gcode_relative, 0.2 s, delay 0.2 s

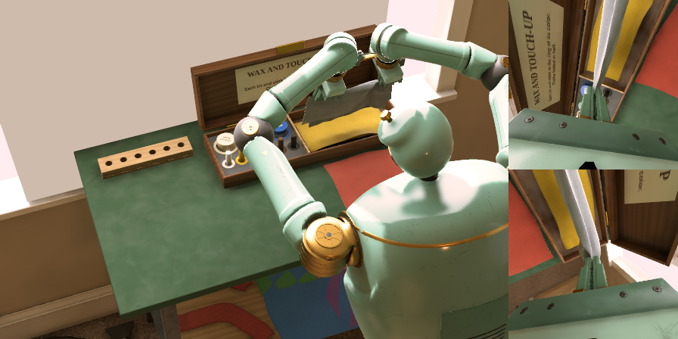R 620 -135 982, 38 -20 -90, 92 0 38, 2. L 623 49 981, 38 6 -92, -92 1 -38, 2. Base. Camera -755 707 2272, 66 -23 -72, -34 -94 -2

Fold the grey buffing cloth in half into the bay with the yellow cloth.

T1 G91 G1 X-27.5 Y7.0 Z1.7 A0.0 B0.4 C0.1 S0.0
T2 G91 G1 X-27.5 Y7.5 Z2.0 A0.0 B0.4 C0.2 S0.0
